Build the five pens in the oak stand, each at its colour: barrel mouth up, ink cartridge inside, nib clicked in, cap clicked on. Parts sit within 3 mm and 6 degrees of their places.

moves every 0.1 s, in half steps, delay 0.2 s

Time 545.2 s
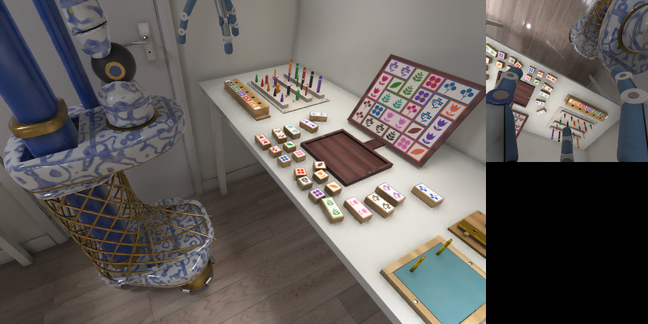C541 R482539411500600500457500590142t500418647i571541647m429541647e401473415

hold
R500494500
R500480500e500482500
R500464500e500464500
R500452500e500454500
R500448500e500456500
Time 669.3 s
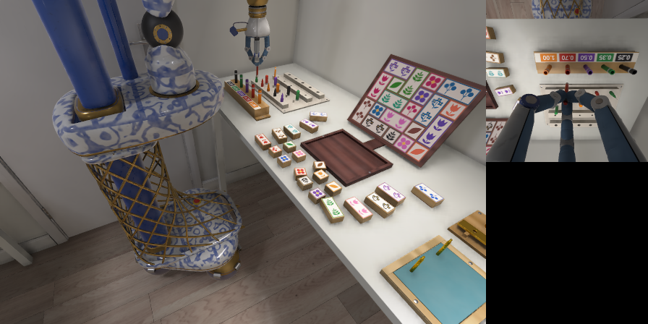C541 R508578485501600500507500600000t500491645i505503644m492504644e462457450

R500500500
Ri483489487m519487486
Ri483489487m518487486
R500502500t500515492i485490489m517488488
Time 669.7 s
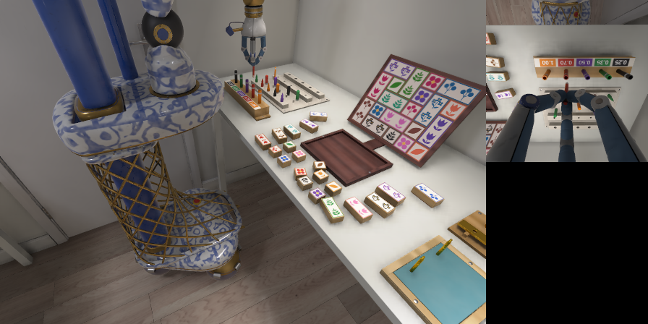C541 R507578485500600500507500600001t500490645i506504645m492504645e462457449

R499512497i486490490
R498524495t500514492i486491490m516489489
R497530497i487492491m515489490
R498528499t500513493i488492492m514490491
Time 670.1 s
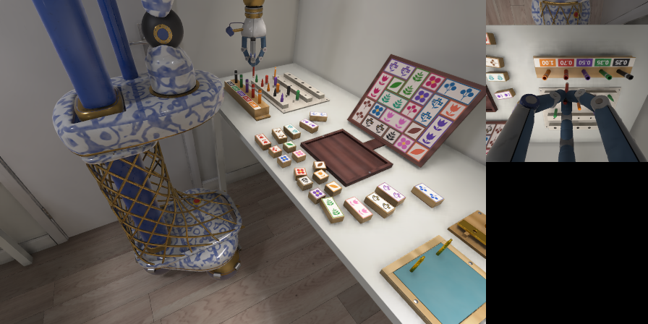C541 R507580484500600500507500600001t500490646i506503645m492504645e464458450

R500522500i489492492m513490491
R500520500t500512493i489493493
R502528501i490493493m512491491
R502538501t500511494m511491492
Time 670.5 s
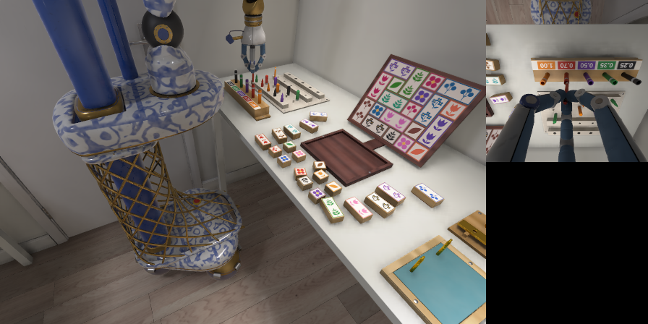C541 R506585484500600500507500600002t500490646i506503645m492504645e468459451

R502540501i491494494
R502536501
R500526500
R500520500t499512493i490493493m512491492
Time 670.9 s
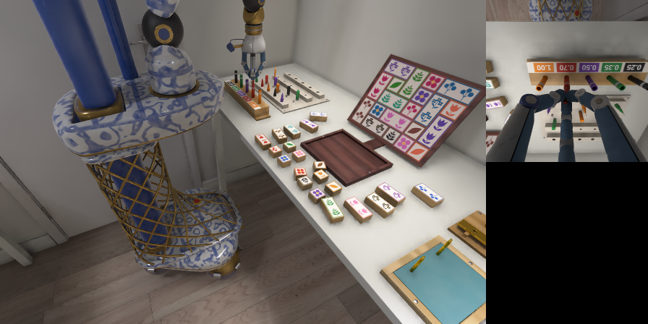C541 R507593484500600500507500600002t500490646i506503645m492504645e475462454

hold
Rt499513493i489492492m513490491
R500500500
Rt499514492i487492491m514489490
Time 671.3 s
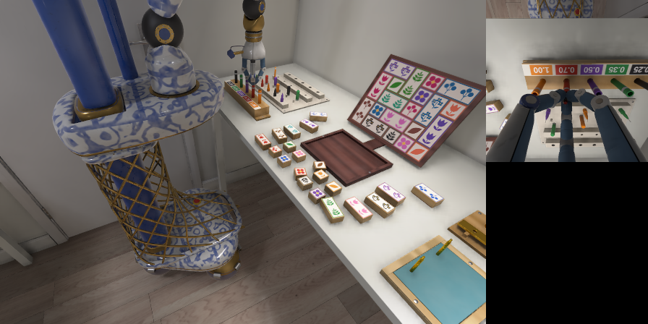C541 R507596484500600500507500600002t500490646i507503645m492504645e477463456

Rt500511494i489493493m512491492
Rt500504498i496497498m505497498
R501502498t500499500i501500500m499500500
Rt500499500i501501500m499501500
R500500500t500498500i502501500m498501500
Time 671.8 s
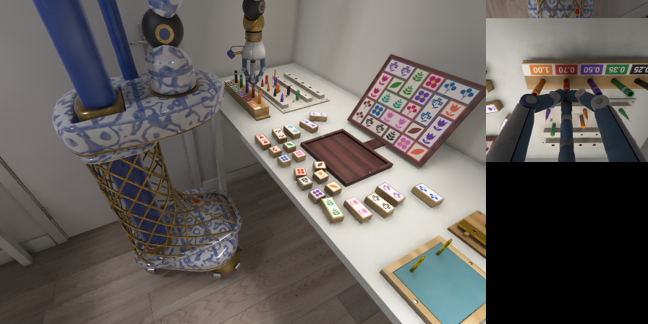C541 R507596484500600500507500600003t500489646i507504645m491504646e477464456

hold
R500496500t500495500i505503500m495502500
R501486503t500494500i507504500m495503500
R505478510i507504501m495503501
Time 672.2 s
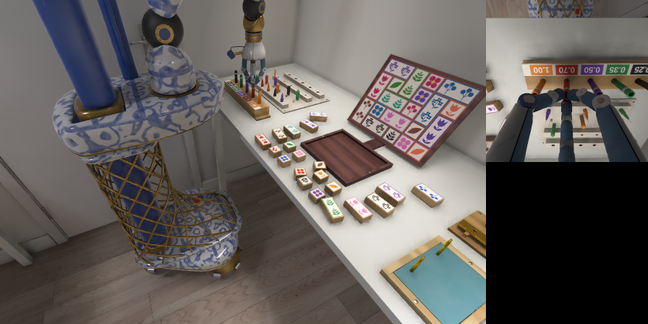C541 R507597484500600500507500600007t500487646i509505646m490505646e478464456

R514480531m497503501
R525488554
R534496576
R540502589i501501500
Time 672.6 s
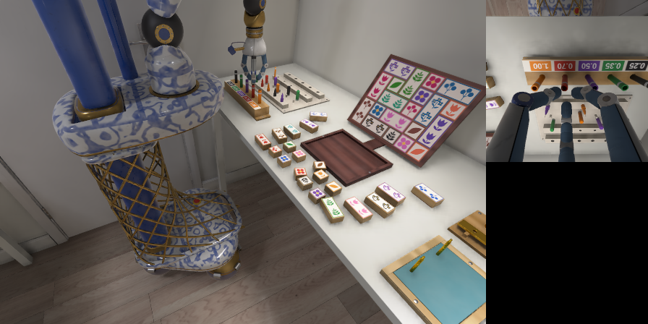C541 R509593489500600500507500600020t500481646i516509646m485508646e477464457

R544508595
R544510595
R544512595
R544512595
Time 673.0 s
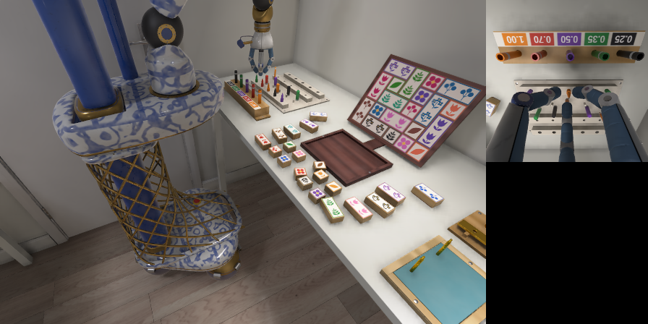C541 R517594507500600500507500600022t500481646i516509646m484509646e485471467

R544514595
R542514594
R540514589
R539512580
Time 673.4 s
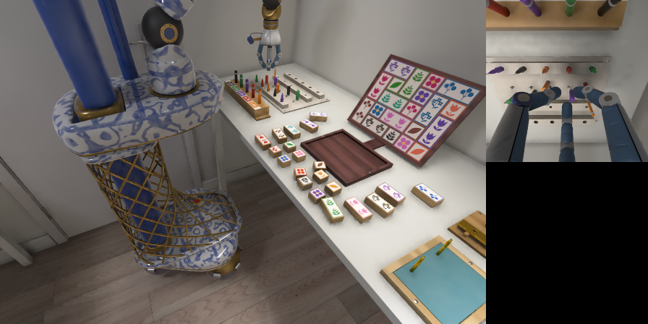C541 R527597527500600499507501600022t500481646i517509646m484509646e493482478

R531508562
R522506544
R511502523
hold
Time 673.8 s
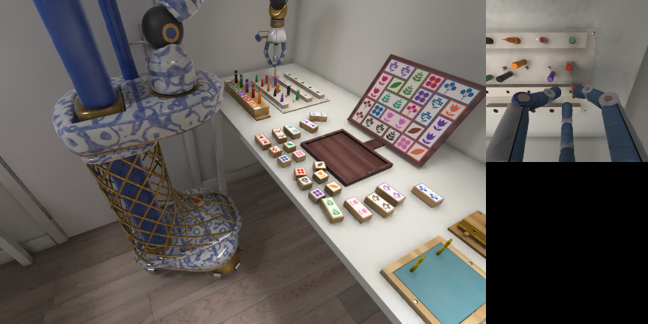C541 R534599542500600499507501600022t500481646i517509646m484509646e497492487

hold
R501500498
hold
R500504500
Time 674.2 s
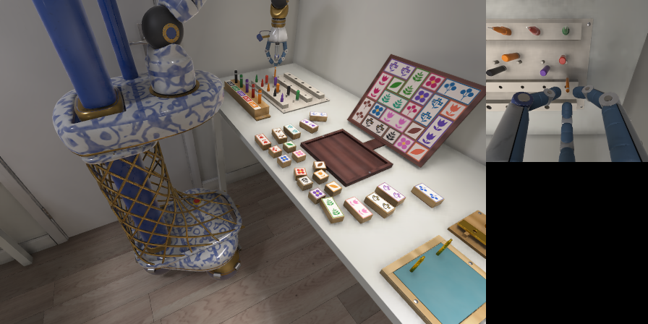C541 R535599544500600500507500600022t500481646i517509646m484509646e497493487

R501512503t500508497i490494495m510494495
R501522503t500501500i499500500m501499500
R501532503t500506498i491495496m509495496
R500532500t500516492i480489487m520489487
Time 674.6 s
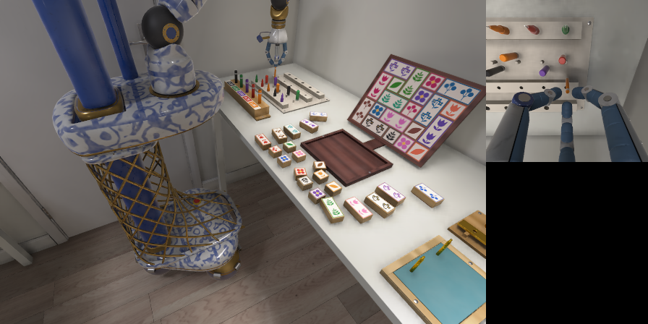C541 R535602545500600500507500600011t500485645i512507644m489506644e497495488

R500524500t500501499i498499499m502499499
R500514500t500494503i508504504m492505504
Rt500492504i511505506m488506506
R500506500i509505505m490505505
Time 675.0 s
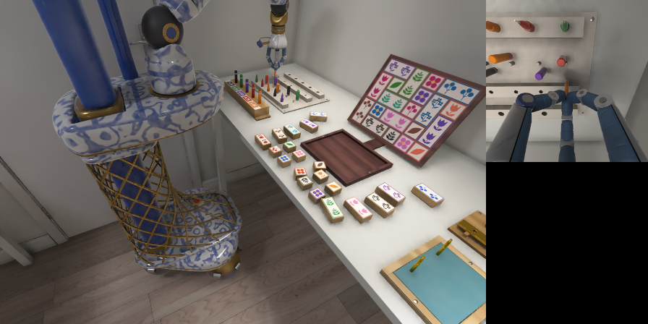C541 R535606545500600500507500600006t500486644i509506643m492505643e498497489

Rt500499501i503502502m497502502
Ri499500500
Rm502499499
hold
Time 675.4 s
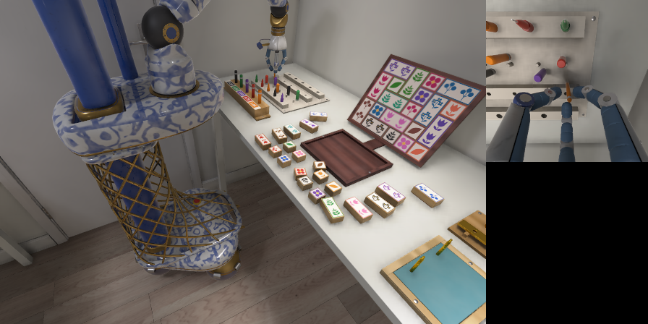C541 R535607545500600500507500600021t500482647i516509647m484509647e498497489

Rt500505500i496498500m505497500
Rt500506500i495497500m505497500
Rt500506500
R500500500t500507497i491495496m509495496
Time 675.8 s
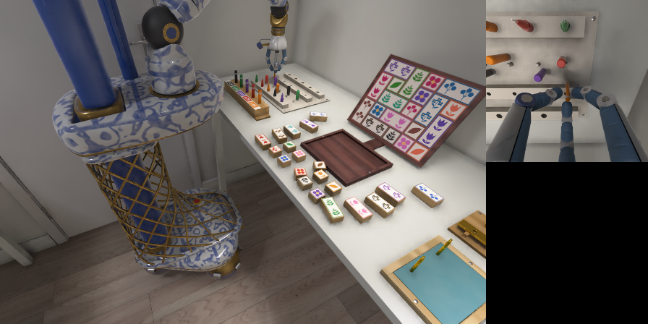C541 R535607545500600500507500600013t500486647i513508647m488507647e498497489

Rt500501500i499499500m501499500
Rt500501500i499499500m501500500
R500494500t500499501i501500501m499501501
R500480500t500505497i494496496m506496496
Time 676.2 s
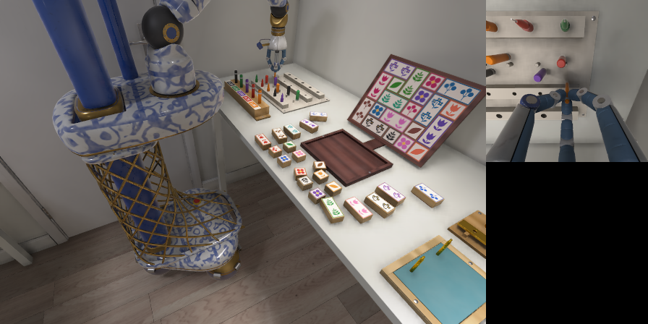C541 R535607545500600500507500600006t500489647i510506647m491505647e498498489

R499464497t500509495i488493493m512493493
R495456485t500507496i491495494m510494494
R489454466i491495495
R484452439t500508496i489494493m511494493
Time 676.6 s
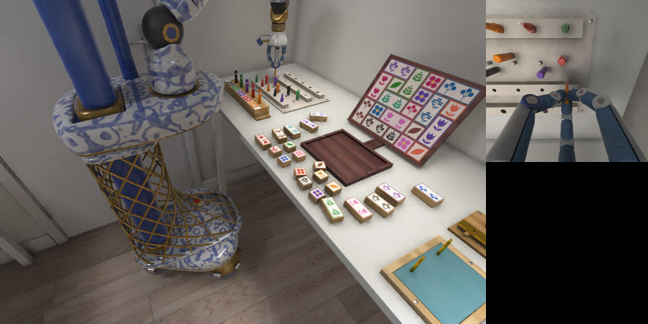C541 R535601544500600500507500600003t500491646i508505646m492504646e497493487

R477452417t500509495i488493492m512493492
R472456402m513493492
R468458395t500510495i487493492
R469460393t500511494i486492491m515492491
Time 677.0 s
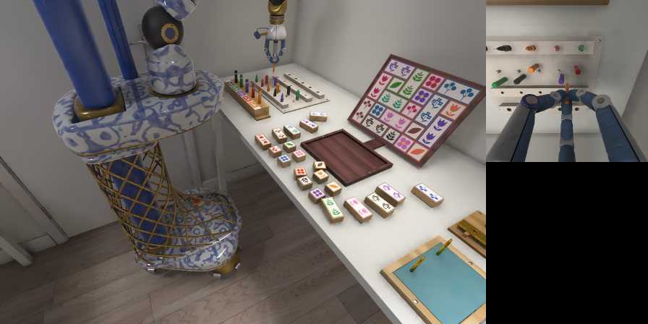C541 R530591528501600501507499600002t500491645i508504645m492504645e492479476

R469464393i485491490m515492490
R469466393i486491491
R468468390i486492491m515492491
R468470388
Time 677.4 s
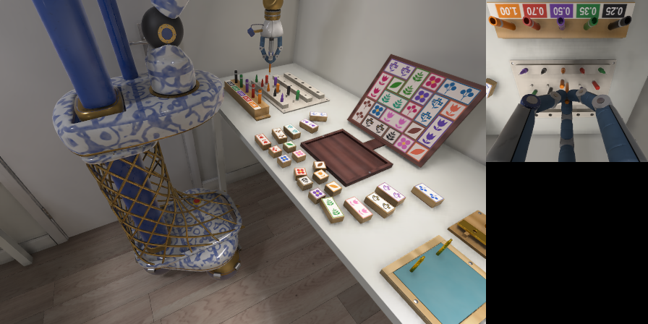C541 R523584506501600501507499600002t500491645i508504645m492504645e482467461

R468474390
R470478395
R473486405m514493491
R480494427t500510495i487493492m513493492
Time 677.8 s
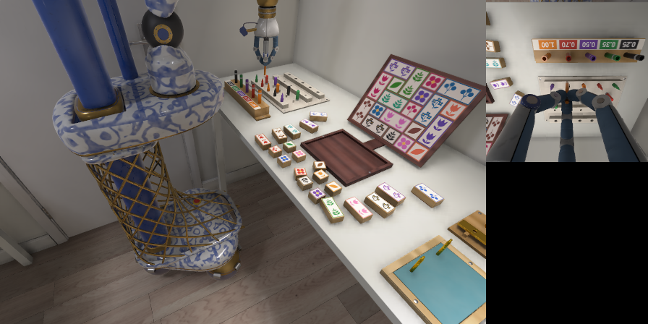C541 R517578483501600501507499600002t500491645i508504645m493504646e468459450

R486502450
R494502476i488493493
Rt500509495m512493492
Ri489493494m512494493
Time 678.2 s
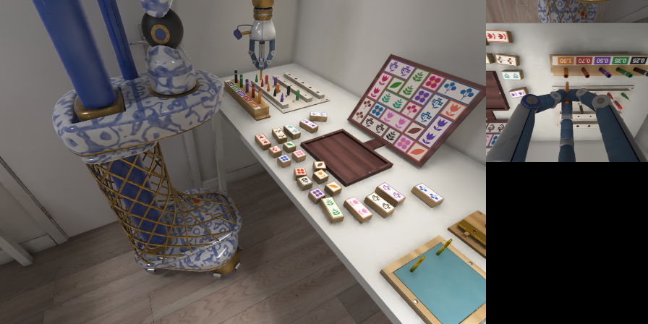C541 R513578472500600501507499600002t500491646i508504645m493504646e462457446

Rt500508496i489494494m511494494
R500504500i490494494m510494494
R498518499t500507496m509495494
R497528501t500506497i492495495m509495495
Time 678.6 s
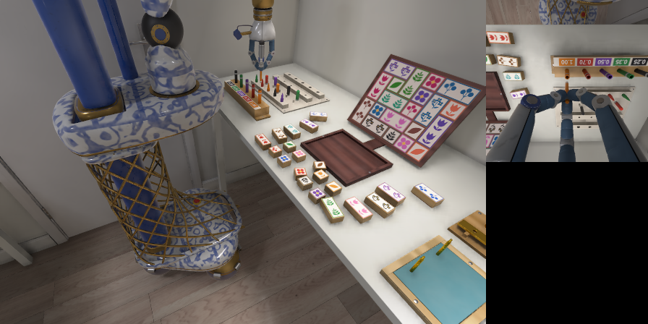C541 R513578472500600500507500600002t500491646i508504646m492504646e463457446

R497530501m508496495
R500526500
R501522498
R500522500m509495495
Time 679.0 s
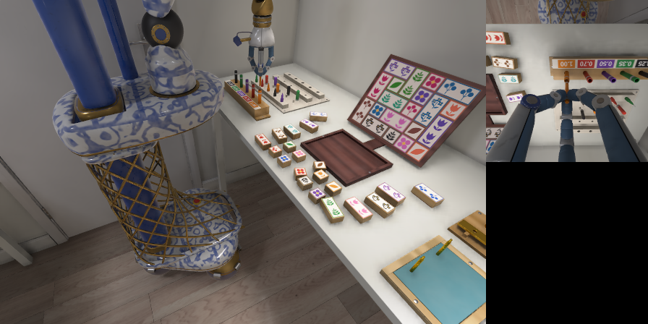C541 R513584472500600500507500600003t500491646i508504646m492504646e467459447

R500532500
R500540500
R500540500
R500532500
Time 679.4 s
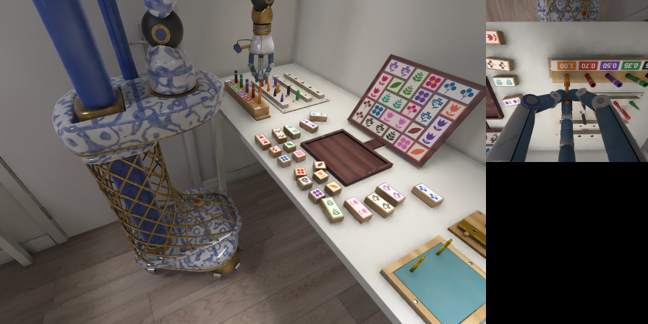C541 R513590472500600500507500600003t500491646i508504646m492504646e473461449

R500524500
R500518500
hold
hold
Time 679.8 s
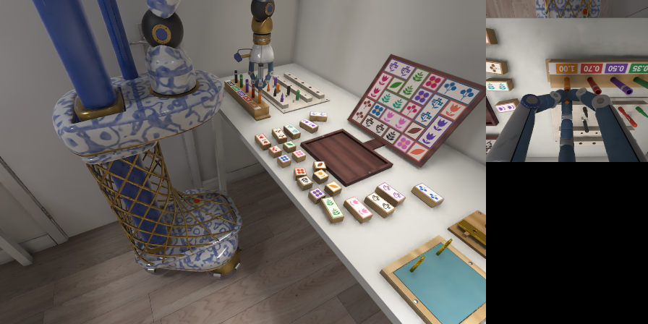C541 R513596472500600500507500600003t500491646i508504646m492504646e478463450

hold
R500500500t500504498i494497497m506497497
R500502500t500501499i499499499m501499499
Rt500499500i501500500m499500500
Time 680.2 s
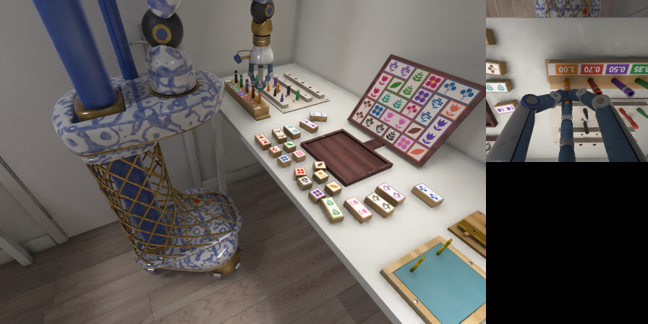C541 R513596472500600500507500600003t500491646i508504646m492504646e479463450

Rt500499500i501501500m499501500
R500498500t500498500i502501500m498501500
R500496500t500497500i502501500m498501500
R503488503t500493500i506503500m494504500
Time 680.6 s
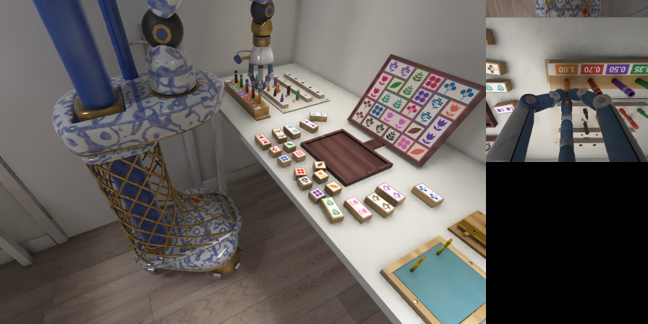C541 R513597472500600500507500600007t500489646i510505646m490505646e479463451

R507484511i505503500
R519490528
R532502546i503502501m497502501
R546512561
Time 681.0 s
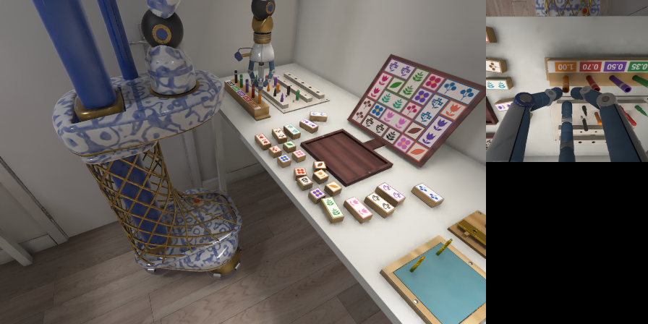C541 R515594475500600500507500600019t500482646i515508646m485509646e478463451

R551518570
R549520569t500499501
R546518561
R534512546
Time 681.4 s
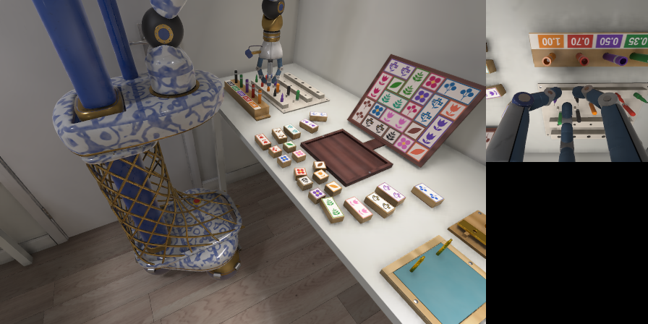C541 R525598488500600500507500600021t500482646i517509647m484509647e487470458

R524508534
R513504517
hold
R500500500
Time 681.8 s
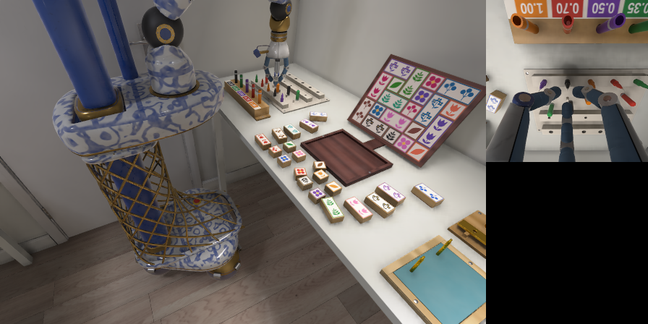C541 R530600496500600500507500600022t500481647i517509647m484509647e492474463

hold
hold
R501510498t500501500i499500500
R499520497
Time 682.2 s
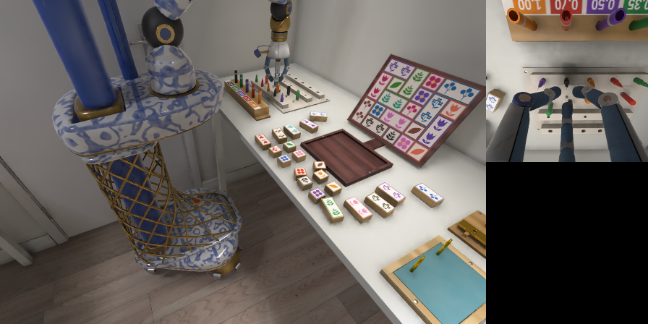C541 R530600496500600500507500600022t500481647i517509647m484509647e492474463

R499530497
R500536500
R500536500
R500532500
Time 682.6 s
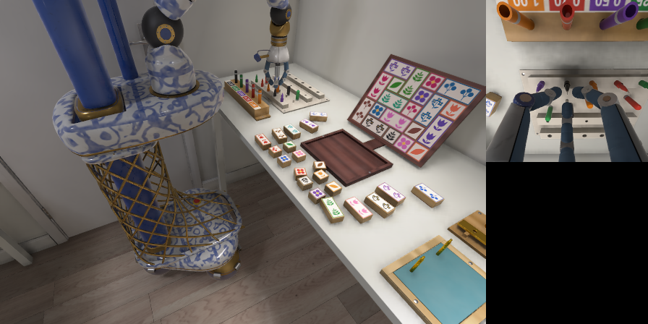C541 R530606496500600500507500600021t500482647i516509647m484509647e495477464

R500524500
R500518500
hold
hold
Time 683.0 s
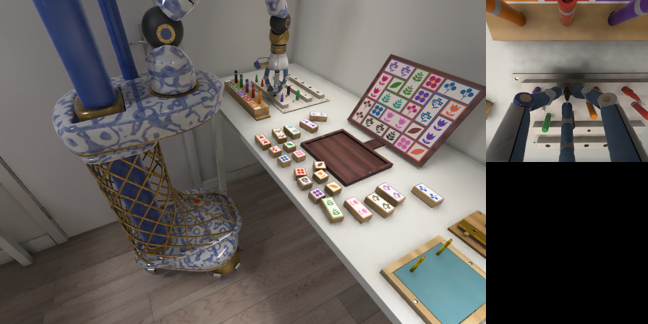C541 R530611496500600500507500600021t500482647i516509647m484509647e498480466

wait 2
Rt500504500i497498500m503498500
Rt500506500i495497500m505497500
hold
Rt500502499i498499499
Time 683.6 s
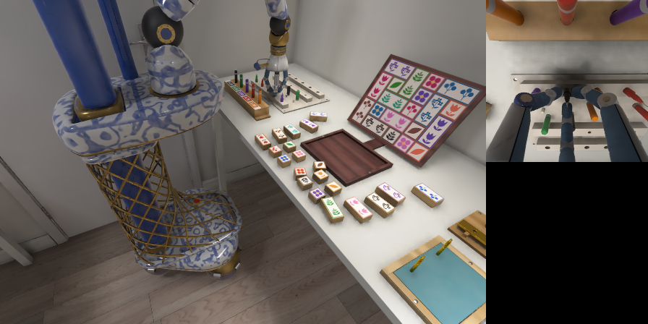C541 R530611496500600500507500600016t500485647i514508647m486508647e498480466

Rt500510495i488493493m512493493
Rt500501500i498499500m502499500
R500498500t500508497i490494495m510494495
R500486500t500516491i480488486m521488486
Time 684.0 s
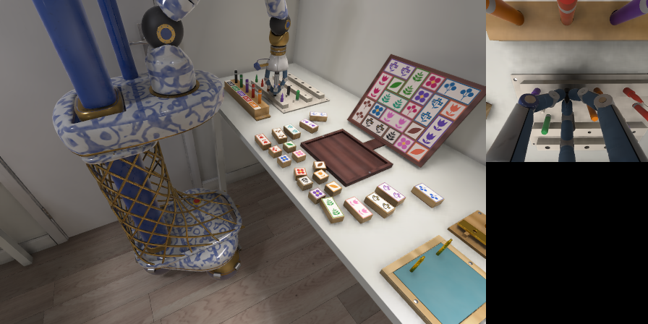C541 R530611496500600500507500600006t500489646i509505645m491506646e498480466

R497472501t500523485i473484477m528484477
R484462509t500517489i479488484m522488483
R465460519t500513492i483491488m517490487
R443456533t500512493i484492490m516491489
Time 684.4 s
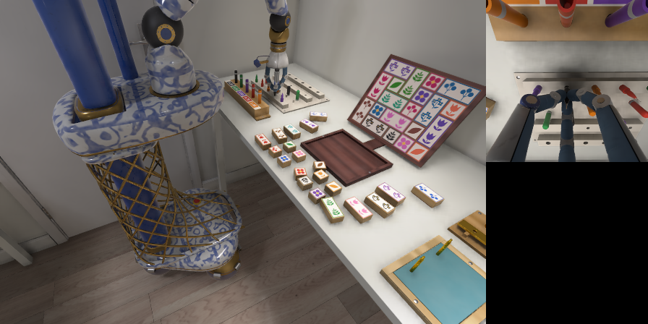C541 R529606497500600500507500600003t500491645i508504645m492505645e495477465

R429452544
R420452550t500514492i482490488m518489487
R415454552
R413456551
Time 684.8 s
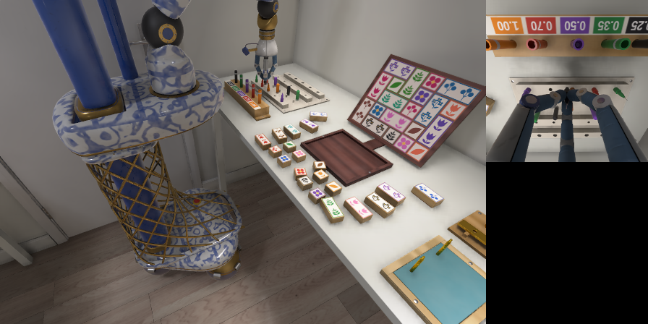C541 R516597505501600500507500600003t500490645i508505645m491505645e483470467

R413458551
R418462549
R426466545
R442476536
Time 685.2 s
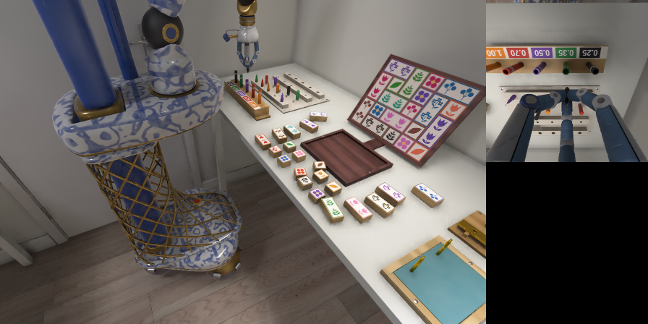C541 R498588515501600500507500600003t500490645i508504645m491505645e471465468

R459484525
R480492514
hold
hold
